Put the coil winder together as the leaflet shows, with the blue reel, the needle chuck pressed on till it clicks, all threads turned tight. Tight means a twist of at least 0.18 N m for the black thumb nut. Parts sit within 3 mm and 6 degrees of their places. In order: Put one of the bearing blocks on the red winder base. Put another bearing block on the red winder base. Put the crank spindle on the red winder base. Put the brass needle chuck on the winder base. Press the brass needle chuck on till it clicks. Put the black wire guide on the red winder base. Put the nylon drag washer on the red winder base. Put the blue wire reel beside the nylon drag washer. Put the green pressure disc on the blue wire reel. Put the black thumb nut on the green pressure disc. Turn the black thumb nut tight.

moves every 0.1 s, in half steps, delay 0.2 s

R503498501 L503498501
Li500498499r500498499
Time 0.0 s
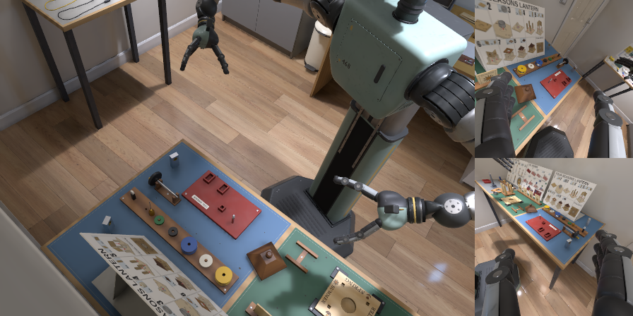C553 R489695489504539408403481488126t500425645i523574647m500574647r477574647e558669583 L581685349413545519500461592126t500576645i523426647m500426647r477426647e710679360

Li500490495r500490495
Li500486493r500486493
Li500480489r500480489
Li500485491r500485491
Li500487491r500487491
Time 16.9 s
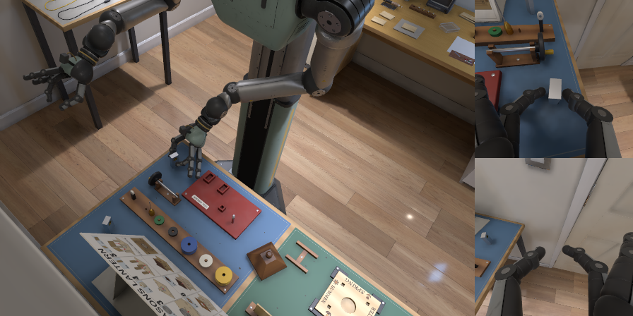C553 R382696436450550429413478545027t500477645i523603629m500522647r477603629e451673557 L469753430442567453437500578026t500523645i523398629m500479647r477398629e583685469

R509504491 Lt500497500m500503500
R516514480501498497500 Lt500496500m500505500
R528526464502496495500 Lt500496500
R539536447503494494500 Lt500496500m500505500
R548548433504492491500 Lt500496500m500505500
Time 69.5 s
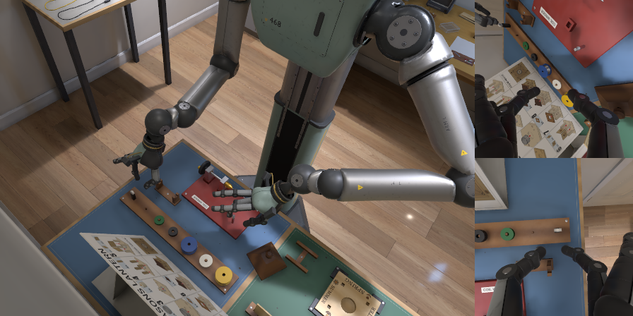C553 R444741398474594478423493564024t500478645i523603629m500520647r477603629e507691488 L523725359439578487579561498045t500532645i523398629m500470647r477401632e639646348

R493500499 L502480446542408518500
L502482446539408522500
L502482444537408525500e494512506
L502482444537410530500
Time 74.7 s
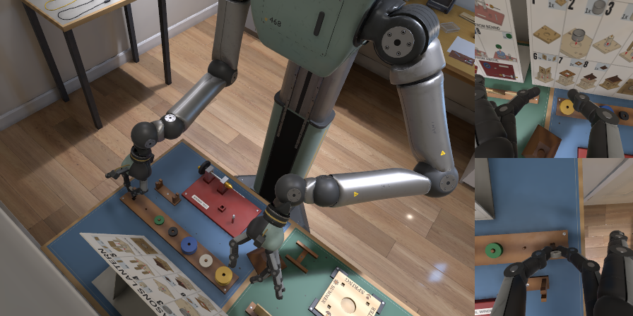C553 R439746394475595480423493563003t500490644i523589640m500511646r477589640e504690479 L525713319460571442417500556045t500532645i523398629m500470647r477401632e637667366

R595478494r500497501
R611486494i500499500r500497502
R620492494r500496502
R621494493r500495502
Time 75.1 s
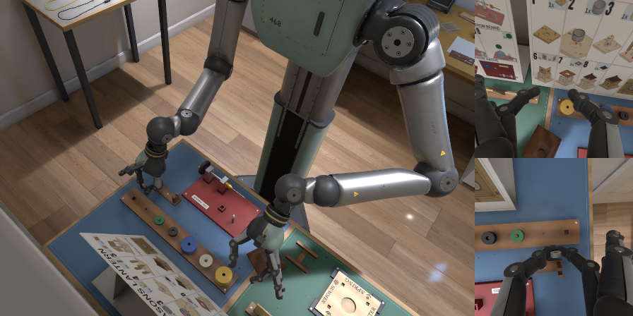C553 R452741392475595480423493563003t500490644i523587642m500511646r477587641e501690484 L525713319460571442417500556045t500532645i523398629m500470647r477401632e637667366

R621496491i500497502r500498501
R622500490t500524487i500495503r500497501e450486471
R621502491r500496502
R617502493i500499501r500497501
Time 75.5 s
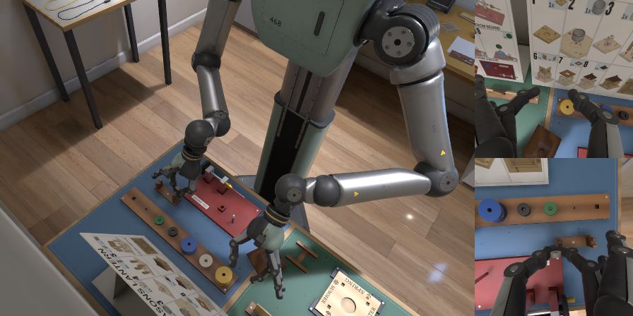C553 R479739391474595480423493564003t500490644i523586641m500511646r477582643e489688486 L525713319460571442417500556045t500532645i523398629m500470647r477401632e637667366

R602506494i500499500r500497501
R581512494i500501499
R553516496i500502499
R529518498i500499500
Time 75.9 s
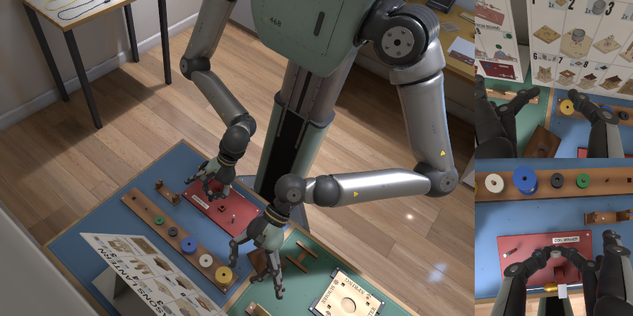C553 R505741389474594480423492564003t500490644i523582644m500510646r477578645e484685474 L525713319460571442417500556045t500532645i523398629m500470647r477401632e637667366

R510514501
R504508503i500499500
R498504501i500498501
hold
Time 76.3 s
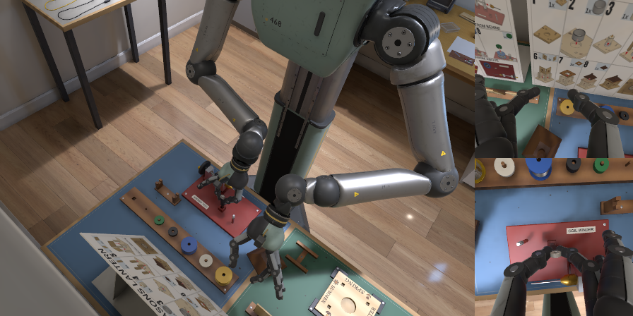C553 R511745388475595480423493563003t500490644i523581644m500510646r477577645e488686474 L525713319460571442417500556045t500532645i523398629m500470647r477401632e637667366

hold
hold
hold
hold
hold
